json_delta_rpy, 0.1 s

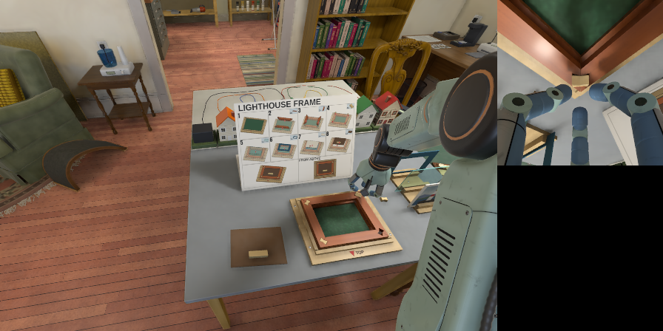R 441 -267 72, 14 -14 -98, 96 26 10, 22, tips 0 -19 147, 18 10 147, -15 9 147. Base. Camera 53 197 659, 69 -11 -72, -17 -99 0

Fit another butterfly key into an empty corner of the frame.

{"arm": {"position": {"x": 0.8, "y": -0.2, "z": -0.8}, "rotation": {"roll": 0.1, "pitch": 0.5, "yaw": -0.5}, "grip": 0.19, "thumb": {"thumb_x": 0.0, "thumb_y": -6.0, "thumb_z": 0.0}, "index": {"index_x": 4.9, "index_y": 2.9, "index_z": 0.4}, "middle": {"middle_x": -4.8, "middle_y": 3.0, "middle_z": 0.0}}}
